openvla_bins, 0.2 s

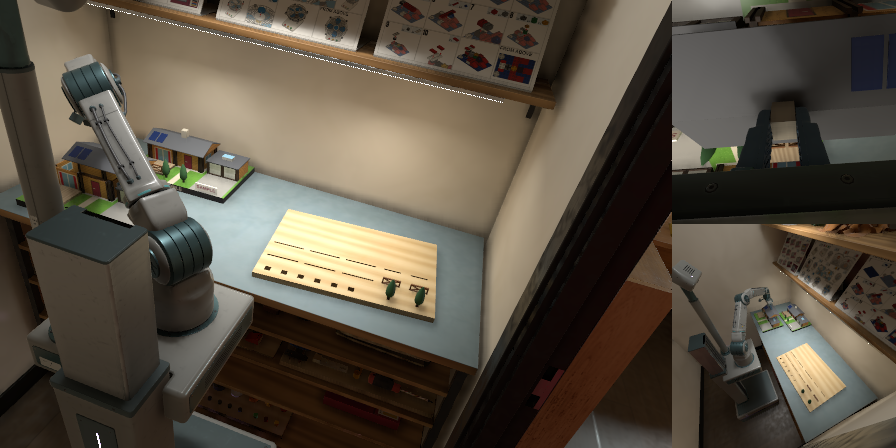R -685 -236 1399, -9 72 69, -95 -27 15, 20. Base. Camera 854, 15 -82 -55

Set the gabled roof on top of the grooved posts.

99 124 129 128 128 128 0 128 128 128
